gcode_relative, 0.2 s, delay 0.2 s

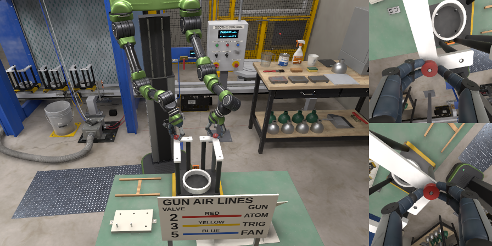R 658 -4 342, 0 0 -100, -84 -54 0, 24, tips 0 -21 145, 12 19 146, -12 20 146. L 698 216 342, 0 -1 -100, -46 -89 1, 23, tips 0 21 145, 12 -20 146, -12 -20 146. Base. Camera 1797 -203 1221, -81 17 -56, 22 97 -2

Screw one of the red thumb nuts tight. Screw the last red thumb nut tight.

T1 G91 G1 X-0.7 Y-0.3 Z0.0 A0.0 B0.1 C6.6 S29.6
T1 M100 (thumb) 0.0 -2.8 0.1
T1 M100 (index) 0.0 1.4 0.0
T1 M100 (middle) 0.0 1.2 0.0
T2 G91 G1 X0.2 Y0.1 Z0.3 A-0.1 B0.2 C6.5 S29.2
T2 M100 (thumb) 0.0 1.5 0.1
T2 M100 (index) 0.0 -1.3 0.1
T2 M100 (middle) 0.0 -2.9 0.2
